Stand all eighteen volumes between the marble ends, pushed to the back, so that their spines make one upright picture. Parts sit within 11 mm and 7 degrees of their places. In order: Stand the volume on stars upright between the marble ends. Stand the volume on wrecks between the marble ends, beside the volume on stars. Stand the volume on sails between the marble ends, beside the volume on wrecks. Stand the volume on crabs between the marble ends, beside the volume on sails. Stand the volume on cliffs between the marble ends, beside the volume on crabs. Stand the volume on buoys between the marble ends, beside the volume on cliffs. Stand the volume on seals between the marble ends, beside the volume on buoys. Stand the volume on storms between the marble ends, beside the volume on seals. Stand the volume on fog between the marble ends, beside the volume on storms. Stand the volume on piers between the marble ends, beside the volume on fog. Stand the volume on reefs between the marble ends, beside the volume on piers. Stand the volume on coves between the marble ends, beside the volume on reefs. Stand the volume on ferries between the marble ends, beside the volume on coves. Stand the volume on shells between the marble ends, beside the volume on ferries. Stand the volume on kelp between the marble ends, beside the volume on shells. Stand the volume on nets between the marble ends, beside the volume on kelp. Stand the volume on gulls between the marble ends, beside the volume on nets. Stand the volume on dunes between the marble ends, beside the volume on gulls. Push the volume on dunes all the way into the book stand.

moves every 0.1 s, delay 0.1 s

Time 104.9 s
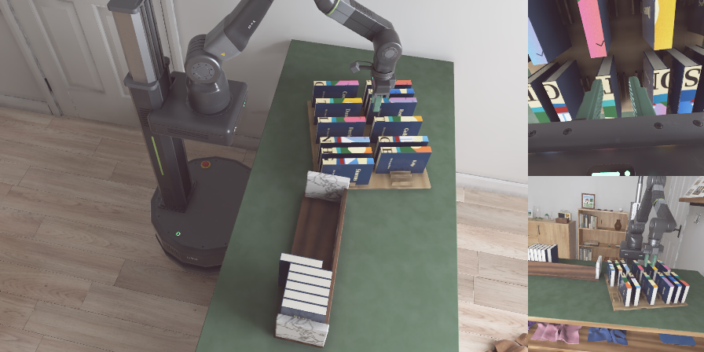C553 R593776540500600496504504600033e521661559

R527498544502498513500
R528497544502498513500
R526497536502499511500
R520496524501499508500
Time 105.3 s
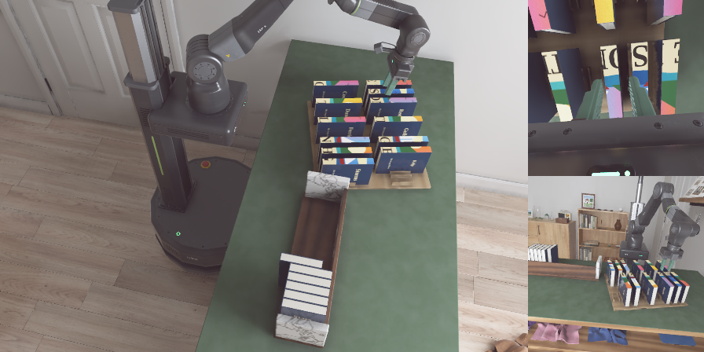C553 R606775559481598498500502600033e535675568

R512496512501499504500
R505497505
hold
hold
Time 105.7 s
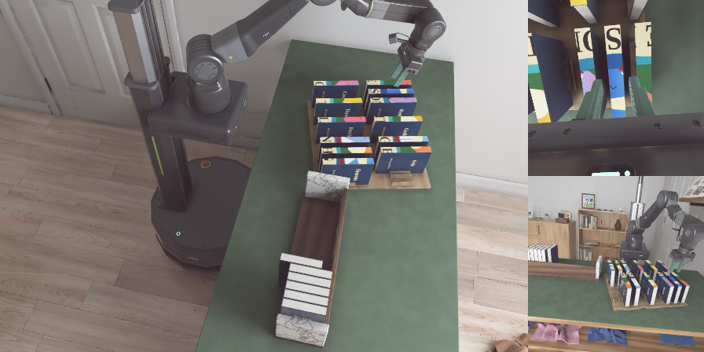C553 R612774566473596499499500600033e541685572

R499500499
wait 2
R498499498
R498500497
hold
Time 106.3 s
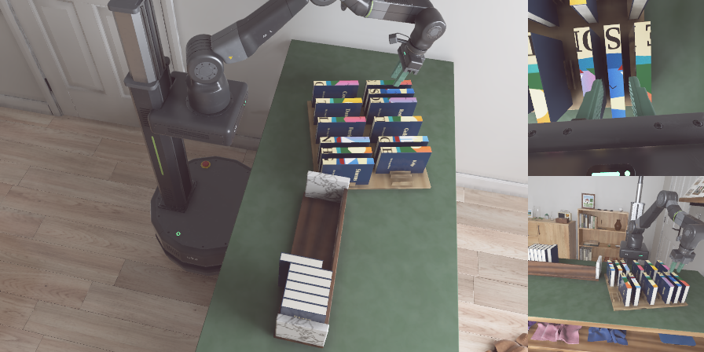C553 R612774566473596500499500600033e541685572

hold
hold
R499512500500501501500
R499525500
R499532499
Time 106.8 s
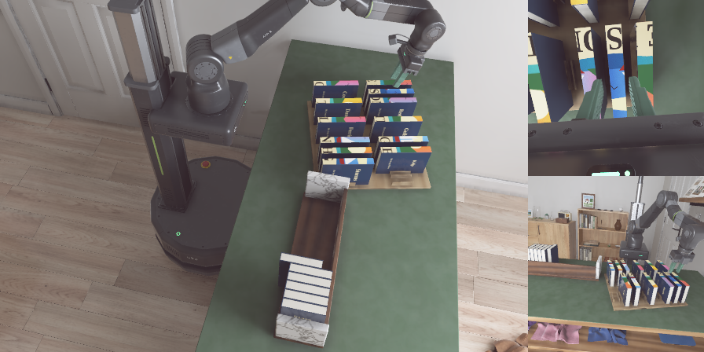C553 R612776566473596500499500600033e542686572

R498529499
R498524499
R499517500
R499509500
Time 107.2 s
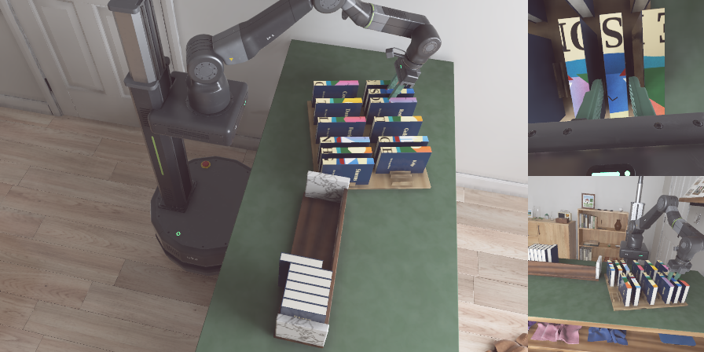C553 R612789566472596500500500600033e545691572

hold
hold
hold
hold
hold
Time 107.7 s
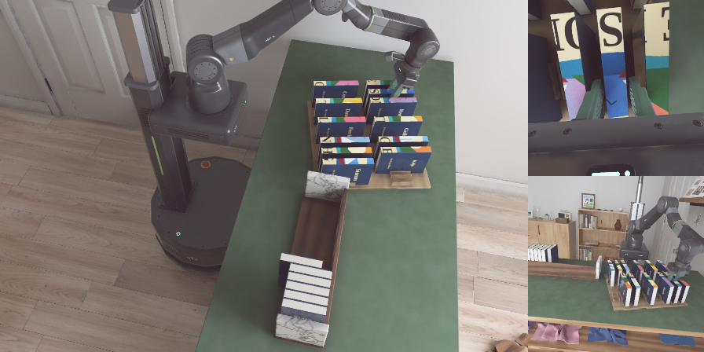C553 R612791566472596500500500600033e546693572

R498498499
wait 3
R499499500500500500467
hold
hold
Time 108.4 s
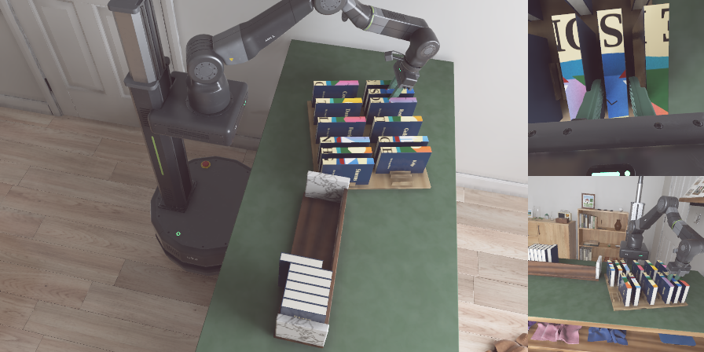C553 R612791566472596500500500600033e546692572

hold
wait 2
R499498499
R499488499
R498476500
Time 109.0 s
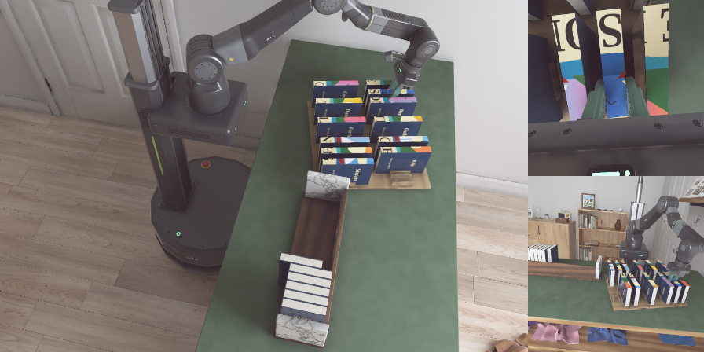C553 R612791566472596500500500600024e546692572

R493465501
R485460502
R476457504
R468456505
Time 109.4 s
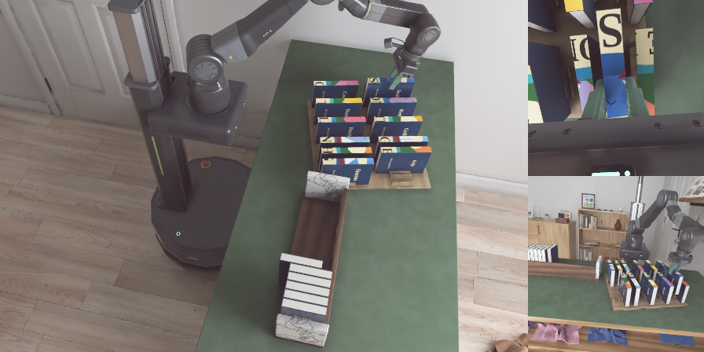C553 R608776567473596500500500600024e541684572

R464457500500500498500
R464459492500501495500
R466464479499501491500
R469470469498501488500
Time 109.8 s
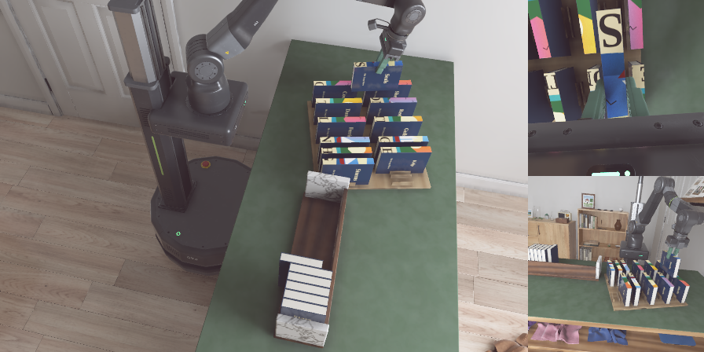C553 R593759566478598500501501600024e525665571

R473477460498502485500
R476483455498502483500
R477485452498502483500
R477484452498502483500
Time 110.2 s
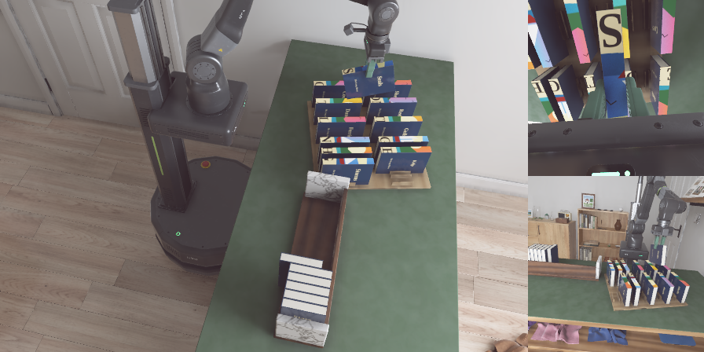C553 R582751548501600497504503600024e504649564

R478484453498502483500
R478484453498502482500
R477484452498502482500
R477485452498503483500
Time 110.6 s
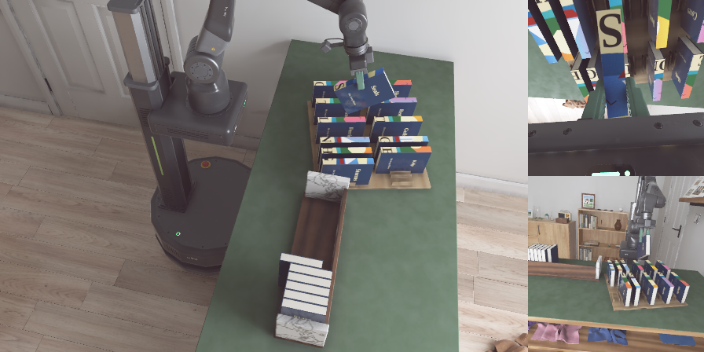C553 R573745528527596494507504600024e484641557

R476488452498503483500
R476491452498502483500
R476495452498502484500
R476499452498502485500
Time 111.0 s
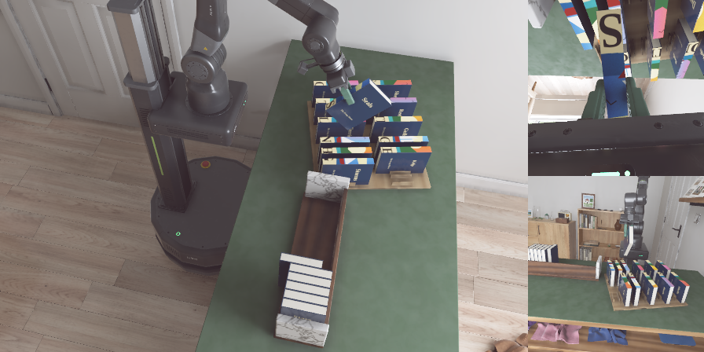C553 R562740507551586490512504599024e469638555

R475503452498502485500
R474506453498502486500
R475509454498502487500
R475512455498502487500
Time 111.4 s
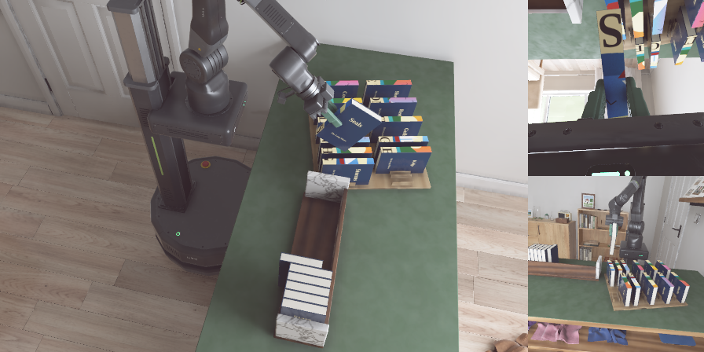C553 R551743487567573486516504599024e466637549

R475515456498502487500
R475516456498502487500
R476516456498501488500
R475517457498501488500
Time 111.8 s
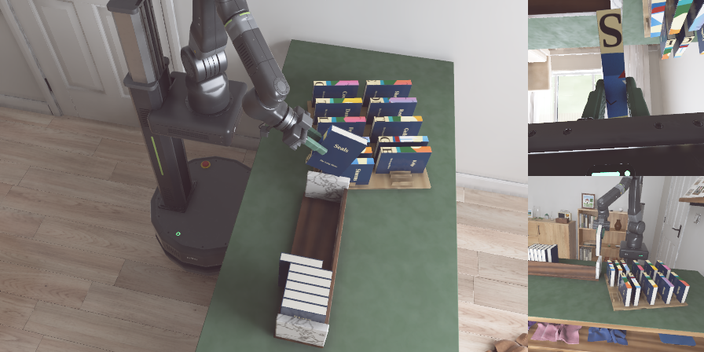C553 R540750468579558483519503598024e468641534

R475518458498501488500
R475518457498502488500
R475519458499502489500
R475521459499501490500
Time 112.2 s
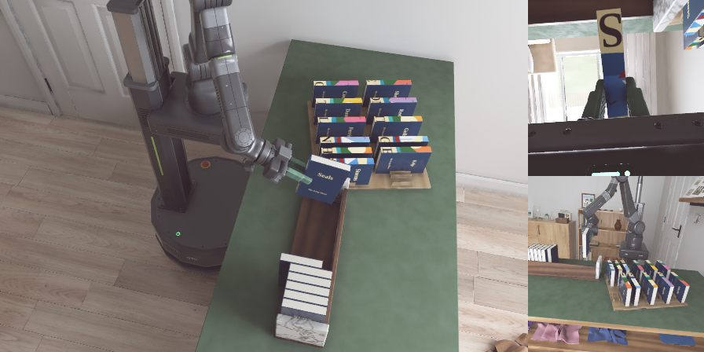C553 R530758449588544480521502598024e467649510

R477523460499501492500
R478526460499501493500
R478528461499501495500
R478529461499501496500
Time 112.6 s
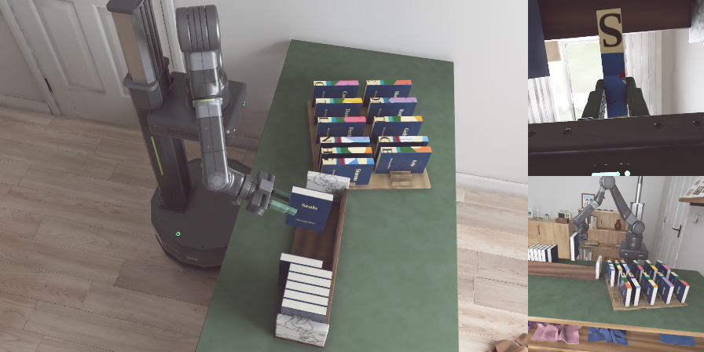C553 R519769431592533479522501597024e461663489

R479529462499501497500
R480530463500501497500
R482527467
R485523472499501498500
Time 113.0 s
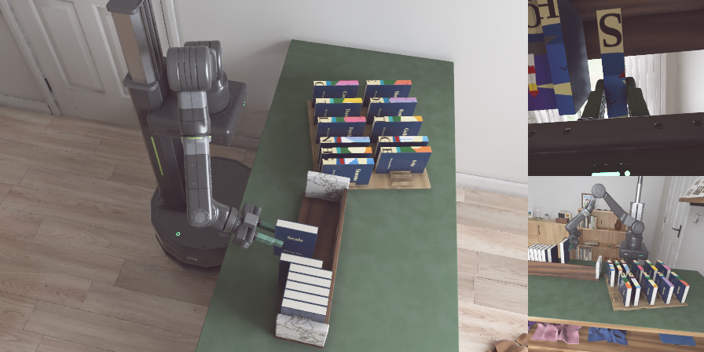C553 R510782414593530478523500597024e455680474

R491514483
R495506493500500499500
hold
R500499500500500499500
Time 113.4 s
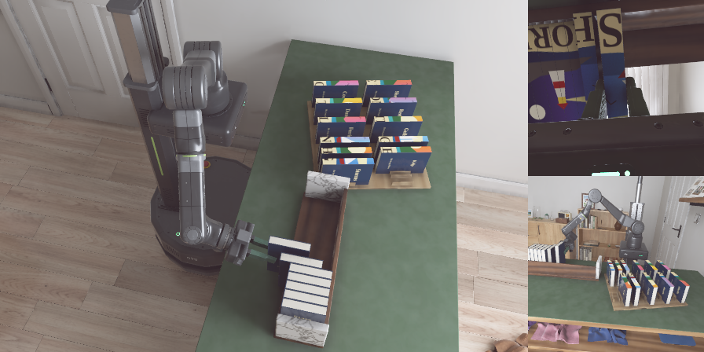C553 R507788407593529478523500597024e452689468

hold
R500498501
hold
hold
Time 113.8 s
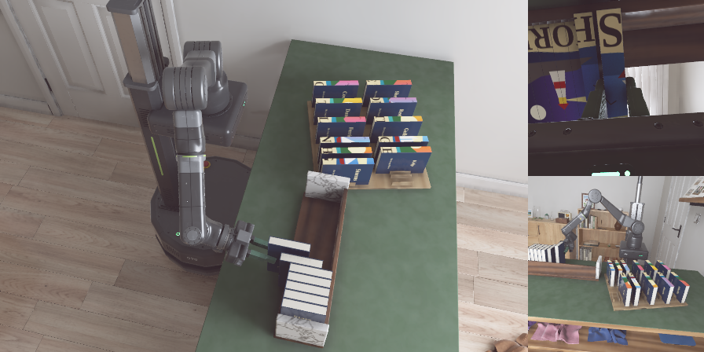C553 R507788407593528478523500597024e452689468

R500499502
R501499503
hold
hold
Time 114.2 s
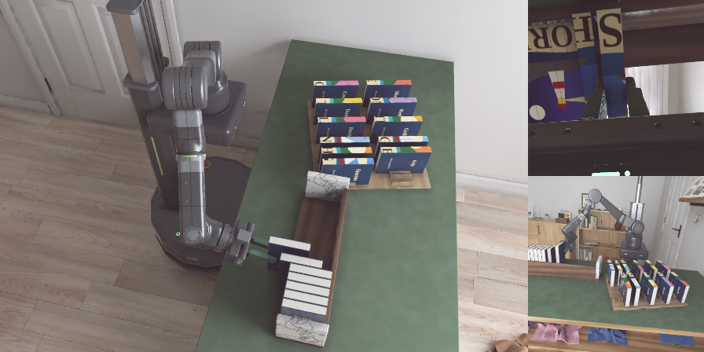C553 R507788408593528478523500597024e452689468

hold
R502502495499500499500
R504506489499501498500
R509506489
R512503493499501499500
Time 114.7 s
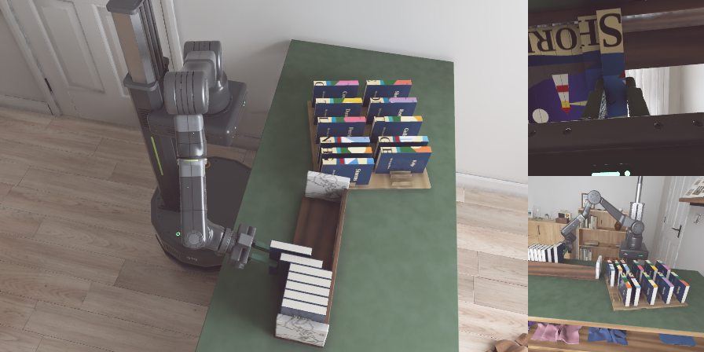C553 R508790405593527477524500597024e453691466

R514500496
R514500496
R513500496
R511501497
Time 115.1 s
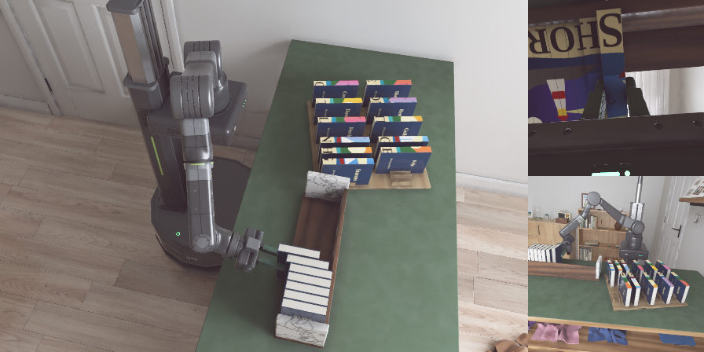C553 R514791403594526477523500597024e456694465

hold
R503500498
hold
hold
R501500499499501501510
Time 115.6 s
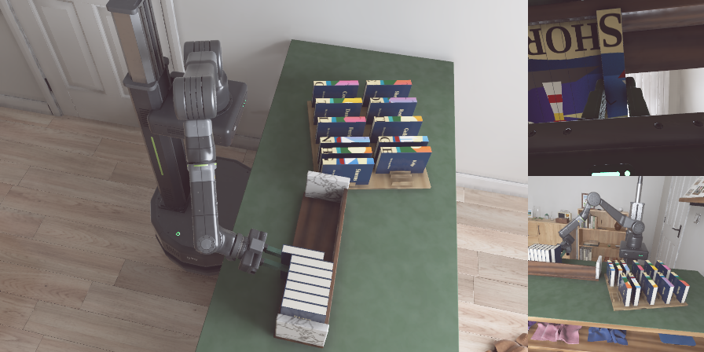C553 R516791402594526477523500597024e458694465

R501500499499501501509
hold
hold
R501500501
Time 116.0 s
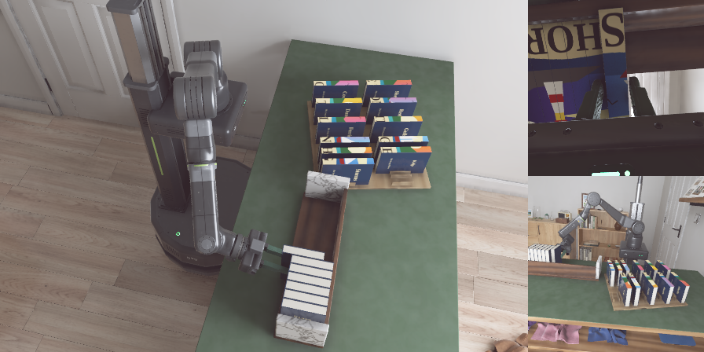C553 R516791402594527477524501597033e458694465

hold
R496497503500500501500
R487493505500500502500
R477487506500500503500
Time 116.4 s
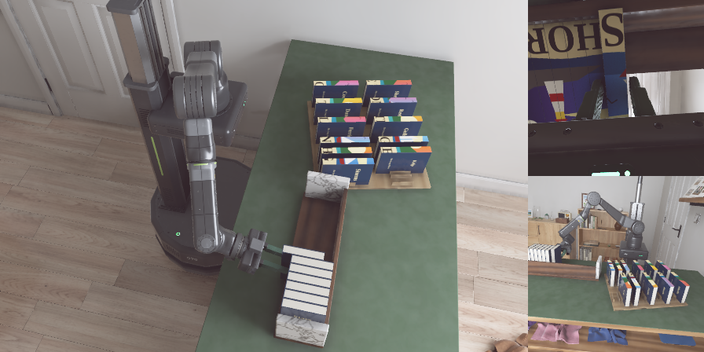C553 R515790402593528477524501597033e458694465

R471481508501499505500
R475473509501499509500
R485465509501498513500
R496462513502498515500
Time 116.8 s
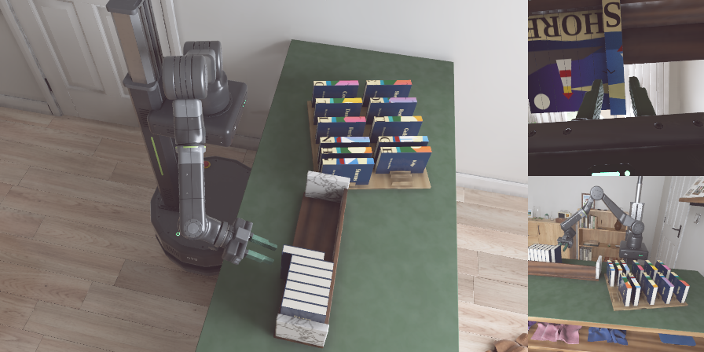C553 R504781406590537478523502597033e453684471

R504466519502498517500
R512474527502498518500
R518483534502498519500
R524492539502497519500
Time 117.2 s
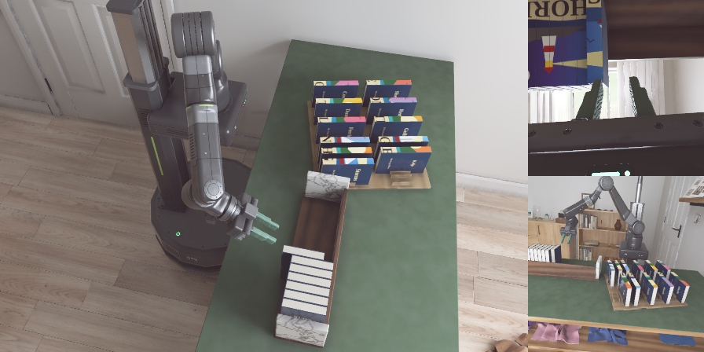C553 R507769415579559482519504598033e459665487

R527497542502497518500
R529500544502498518500
R529501544502498518500
R529501544502498518500
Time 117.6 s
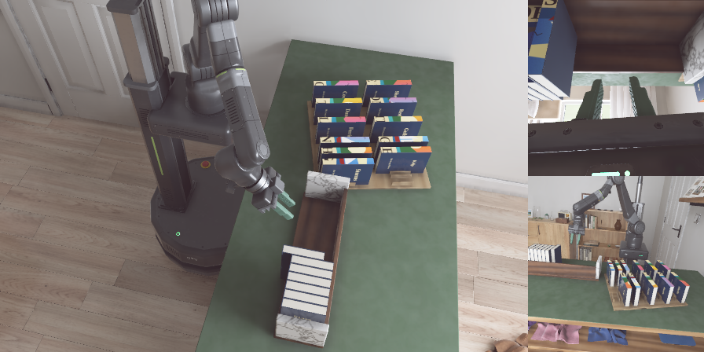C553 R517768430563576486515506599033e470655503

R529502542502498518500
R529502542502498518500
R529502542502498519500
R529502542502497519500
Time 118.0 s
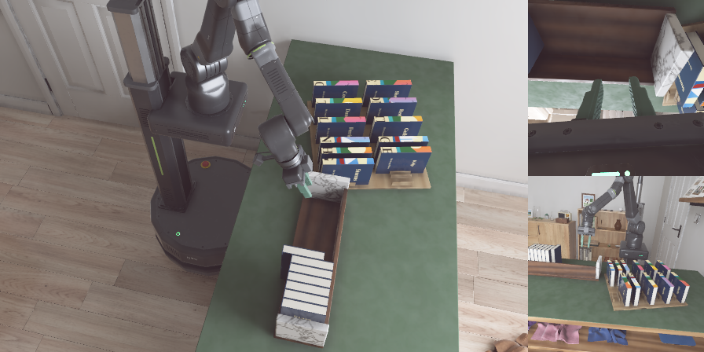C553 R531769450538592491510506599033e481650516

R530502541502498518500
R529502540502498518500
R529502541503498518500
R529503540503498518500
